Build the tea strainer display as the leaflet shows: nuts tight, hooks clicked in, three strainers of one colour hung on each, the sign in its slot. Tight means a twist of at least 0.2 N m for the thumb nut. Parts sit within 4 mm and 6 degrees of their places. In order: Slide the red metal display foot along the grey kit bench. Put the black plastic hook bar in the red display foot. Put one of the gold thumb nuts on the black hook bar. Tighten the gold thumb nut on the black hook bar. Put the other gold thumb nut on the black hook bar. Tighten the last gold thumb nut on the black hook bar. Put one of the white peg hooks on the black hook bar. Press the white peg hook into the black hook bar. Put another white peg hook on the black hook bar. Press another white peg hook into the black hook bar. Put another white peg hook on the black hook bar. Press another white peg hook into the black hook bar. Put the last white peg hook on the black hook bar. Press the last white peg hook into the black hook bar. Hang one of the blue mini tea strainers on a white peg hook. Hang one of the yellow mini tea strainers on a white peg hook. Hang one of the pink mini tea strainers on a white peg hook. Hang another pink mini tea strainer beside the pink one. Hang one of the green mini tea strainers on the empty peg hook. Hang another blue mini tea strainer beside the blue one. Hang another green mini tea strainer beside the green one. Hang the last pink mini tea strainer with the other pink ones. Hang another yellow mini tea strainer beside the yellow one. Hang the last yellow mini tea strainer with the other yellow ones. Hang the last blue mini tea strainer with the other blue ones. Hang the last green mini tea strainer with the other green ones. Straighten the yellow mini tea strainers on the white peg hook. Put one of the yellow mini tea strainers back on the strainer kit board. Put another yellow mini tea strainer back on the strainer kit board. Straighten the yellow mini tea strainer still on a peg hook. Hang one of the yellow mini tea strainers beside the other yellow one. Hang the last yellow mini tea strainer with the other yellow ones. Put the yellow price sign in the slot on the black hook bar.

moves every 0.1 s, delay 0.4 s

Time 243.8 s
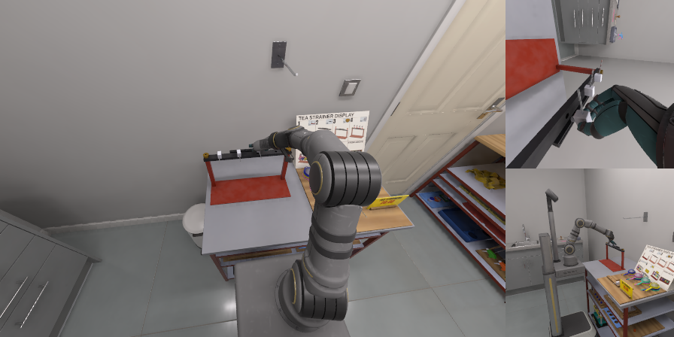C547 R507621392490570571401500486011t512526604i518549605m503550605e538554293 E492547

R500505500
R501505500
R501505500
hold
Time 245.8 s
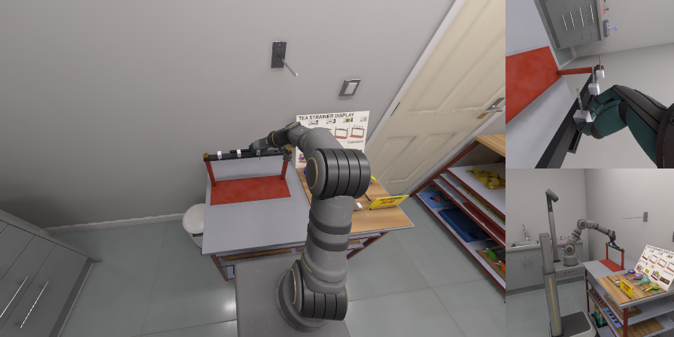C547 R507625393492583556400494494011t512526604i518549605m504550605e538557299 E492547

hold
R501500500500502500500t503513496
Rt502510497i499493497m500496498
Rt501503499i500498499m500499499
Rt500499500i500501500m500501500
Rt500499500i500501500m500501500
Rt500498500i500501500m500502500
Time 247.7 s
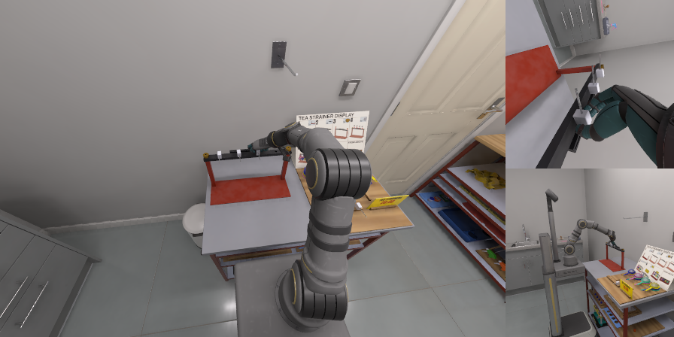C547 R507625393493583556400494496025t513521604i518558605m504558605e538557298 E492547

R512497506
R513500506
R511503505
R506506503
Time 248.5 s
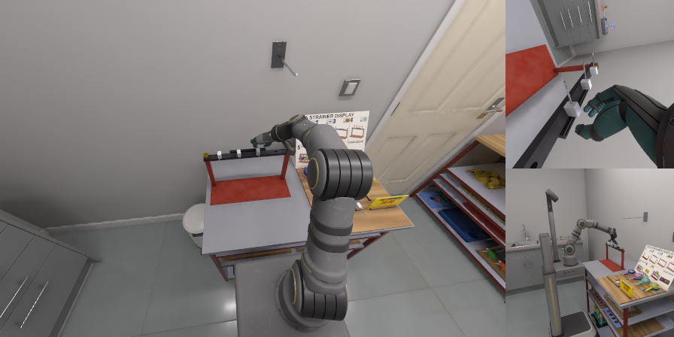C547 R511619395493583556400494496025t513521604i518558605m504558605e539557298 E492547

R500511501i501499500
R501511501
hold
R501509501
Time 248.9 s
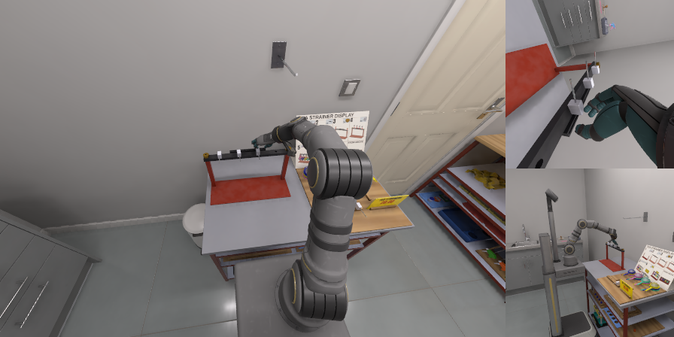C547 R511619395493582556400493497025t513521604i517558605m504558605e538555299 E492547

R501505502
R501500502
R501497502
R500495501i503499501
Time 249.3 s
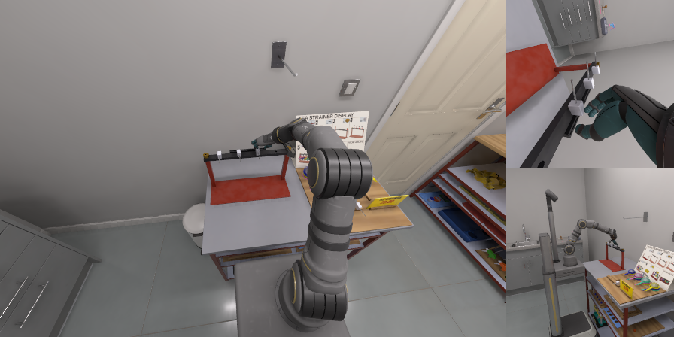C547 R511620395492582557400492497025t513521604i516558605m504558605e538555299 E492547

R500495501
R500496500
Ri499500500
hold
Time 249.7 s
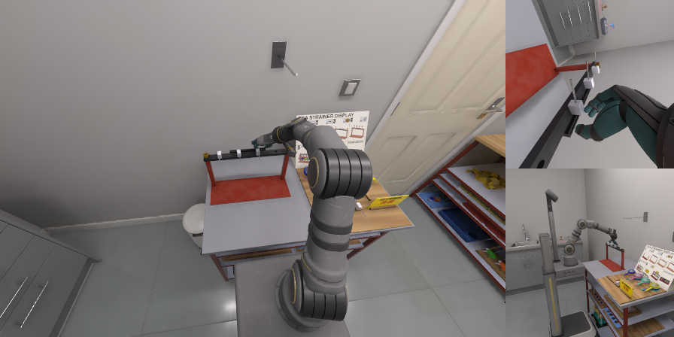C547 R511619395492582556400493497025t513521604i517558605m504558605e538555299 E492547

hold
R501490497t500498500i500503499m500502500
R504479493t500496500i500505499m500504500
R516469485499500500500
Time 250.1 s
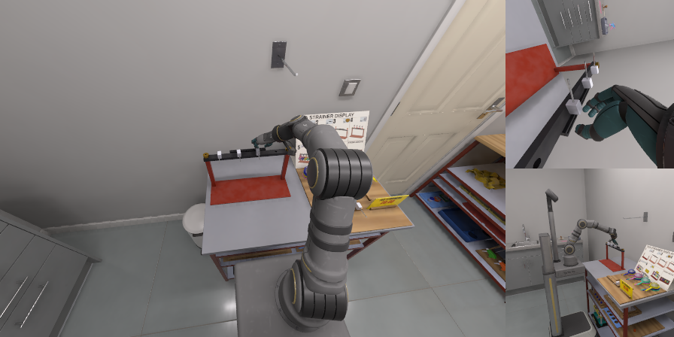C547 R512620395493583556400494496024t513521604i519557606m504558605e539557298 E492547

R533468477498499500500i500503500
R555480471497498500500
R572496468497496501500
R583512468497496501500
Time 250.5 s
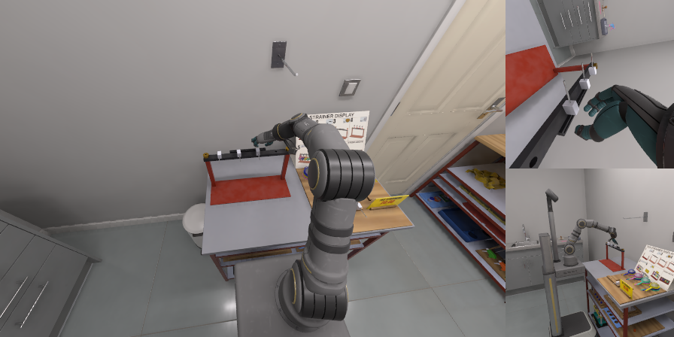C547 R512617394493583556400494496029t513518604i518560605m504560605e539556297 E492547

R587520469497496501500
R587525469497496500500
R587527469
R587529468498497499500
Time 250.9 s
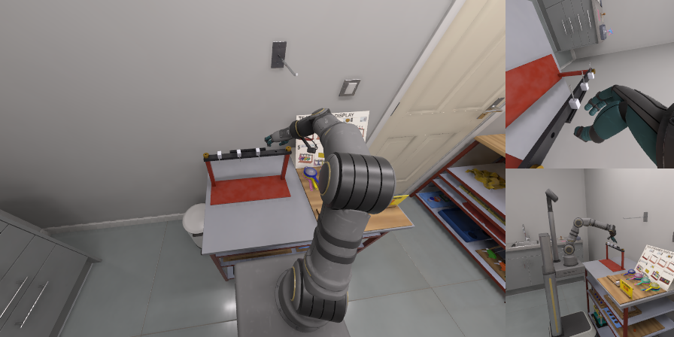C547 R528611385491584554400493494033t513517604i518562605m504562605e541553291 E492547

R586530467
R585532466499497499500
R584533466500498499500
R582534466501498499500
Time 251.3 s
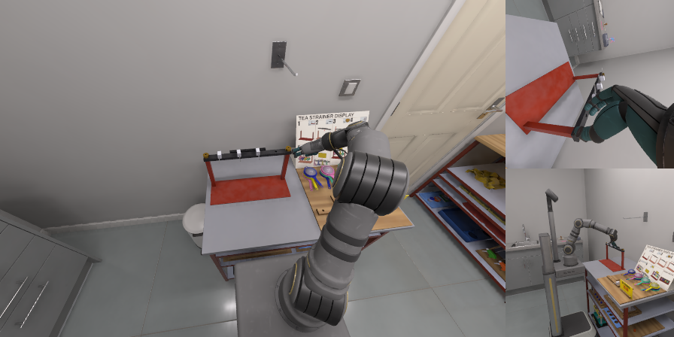C547 R555618375489585552401493490033t513517604i518562605m504562605e548554292 E492547

R581536465502499499500e546530507
R580537464503500498500
R579539464503501497500
R576543464504501496500
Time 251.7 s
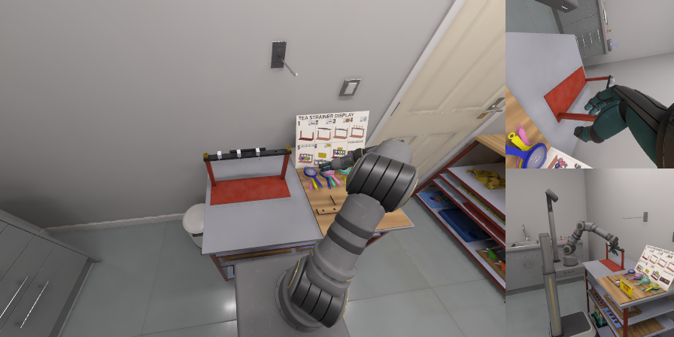C547 R582628364488585551401493488033t513517604i518562605m504562605e558560296 E492547

R570548466504501496500
R554554473504501496500
R537556481503502497500
R519550490
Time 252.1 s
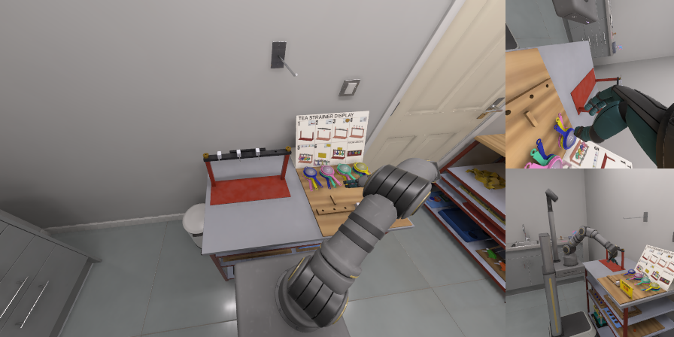C547 R607640353489584553401495487033t513517604i518562605m504562605e573570298 E492547

R508540496
R502525499
hold
hold
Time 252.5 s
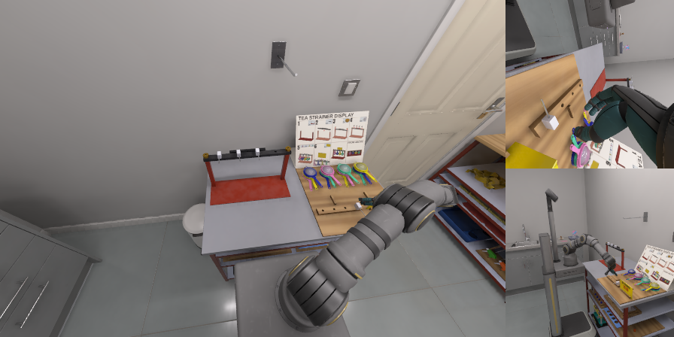C547 R623655344493582557401499489033t513517604i518562605m504562605e584583297 E492547

hold
hold
hold
hold
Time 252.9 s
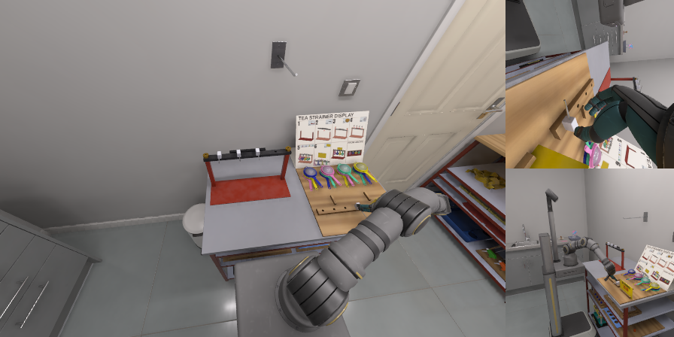C547 R625665344494582557401500489033t513517604i518562605m504562605e588591298 E492547

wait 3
R499500501
hold
hold
R499506505500499500500
R499512509
R498518514
R498519515
R497519514
R498516512
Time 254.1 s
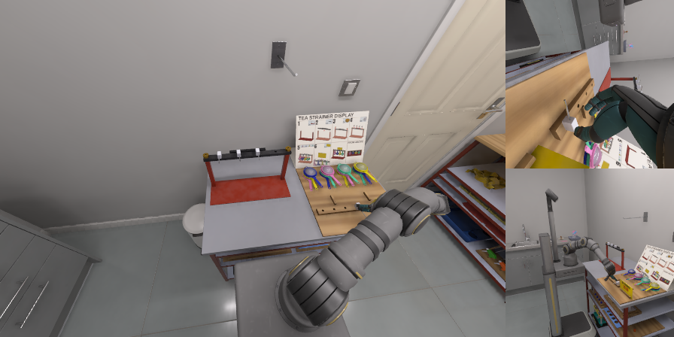C547 R625665344494582557401500489033t513517604i518562605m504562605e588591298 E492547

R498511508
hold
hold
Rt500503500i500498500m500497500
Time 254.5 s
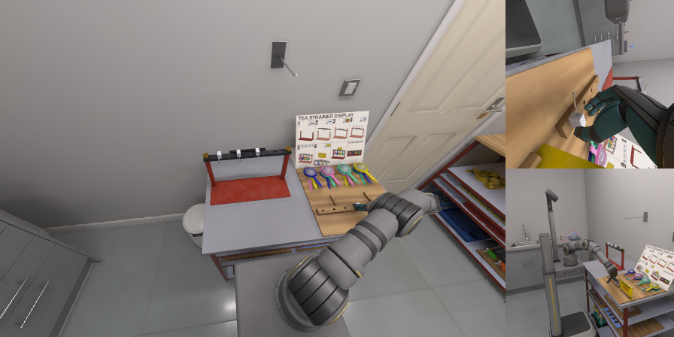C547 R625671349493582557401500488033t513517604i518562605m504562605e589597300 E492547

Rt500505500i500496500m500495500
Rt500505500i500496500
Rt500505500i500496500m500495500
Rt500504500i500496500m500495500
